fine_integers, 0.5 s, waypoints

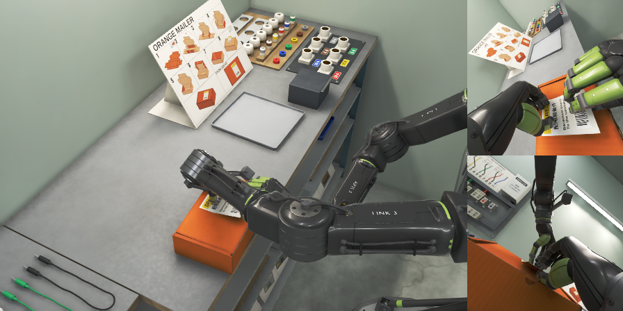R 545 161 916, 88 8 -47, 47 5 88, 16, tips 16 30 124, 21 61 125, 4 61 125, -12 61 122, -28 64 109. L 623 160 907, 1 -1 -100, -38 92 -1, 24, tips 15 -28 124, 21 -68 125, 4 -66 125, -12 -68 122, -27 -70 109. Base. Camera 194 876 1797, 34 -66 -67, -89 -46 0
54487,16059,91621,14991,16508,9848,1597,1566,3039,12450,2145,6128,12487,376,6143,12545,-1200,6141,12186,-2755,6382,10902,62326,16011,90735,-6073,30744,-121,2415,1526,-2773,12375,2089,-6770,12502,408,-6607,12477,-1222,-6751,12164,-2722,-6968,10923,0,0,0

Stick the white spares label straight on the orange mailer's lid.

53829,16081,91584,14998,16528,9834,1619,1366,3039,12450,2138,6220,12548,382,6092,12545,-1199,6084,12144,-2732,6323,10919,62133,16127,89640,-6033,30820,62,3330,1525,-2519,12495,2118,-7105,12616,400,-7218,12692,-1225,-6746,12167,-2727,-6950,10922,-7,-6,0
